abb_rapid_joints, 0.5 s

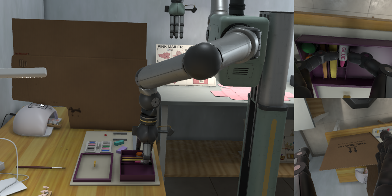R joints 9 135 43 138 -72 65 75, 279 -250 433, 0 0 -100, 0 100 0, 126, tips 0 -75 145, 23 74 147, 0 74 147, -23 74 147. L joints 87 63 -111 123 -70 -16 61, 399 305 19, 4 0 -100, -8 100 0, 15, tips 0 17 129, 23 -93 136, 0 -15 130, -23 -95 135. Torso joints 681. Base. Camera 385 1426 565, 1 -96 -27, -100 -2 3
T_ROB_R: MoveAbsJ [9.4,135.2,42.5,138.4,-71.9,65.0,75.0], vmax, fine, tool0;
T_ROB_R: g_MoveTo 126.1;
T_ROB_R: Set_thumb [0.0,-75.3,145.1];
T_ROB_R: Set_index [23.0,73.6,146.7];
T_ROB_R: Set_middle [0.0,73.6,146.7];
T_ROB_R: Set_ring [-23.0,73.6,146.7];
T_ROB_L: MoveAbsJ [86.9,63.3,-110.6,122.6,-69.6,-15.7,61.4], vmax, fine, tool0;
T_ROB_L: g_MoveTo 14.6;
T_ROB_L: Set_thumb [0.0,17.2,128.7];
T_ROB_L: Set_index [23.0,-93.0,136.2];
T_ROB_L: Set_middle [0.0,-15.1,130.1];
T_ROB_L: Set_ring [-23.0,-95.2,135.4];
Set_torso [681.0];
Set_base [0.0,0.0,0.0];

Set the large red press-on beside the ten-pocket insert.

T_ROB_L: MoveAbsJ [89.0,64.1,-109.2,124.6,-72.3,-13.8,62.9], vmax, fine, tool0;
T_ROB_L: g_MoveTo 15.7;
T_ROB_L: Set_thumb [0.0,17.6,128.7];
T_ROB_L: Set_index [23.0,-101.3,129.8];
T_ROB_L: Set_middle [0.0,-15.3,130.0];
T_ROB_L: Set_ring [-23.0,-102.3,129.0];
Set_base [-0.1,0.1,0.0];
